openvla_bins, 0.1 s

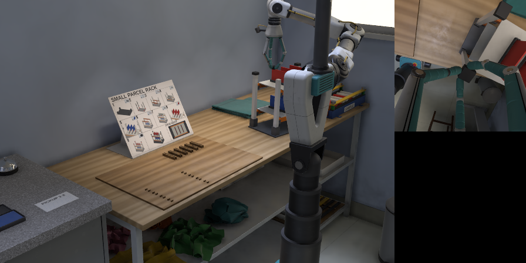R 361 -314 2450, 0 93 37, 83 -20 52, 16, tips 0 -3 199, 18 11 199, -17 9 200. Base. Camera 945, 0 -93 -36

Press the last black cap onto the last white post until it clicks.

131 131 128 128 127 128 2 128 128 128 128 128 128 128 128 128 128 128 128
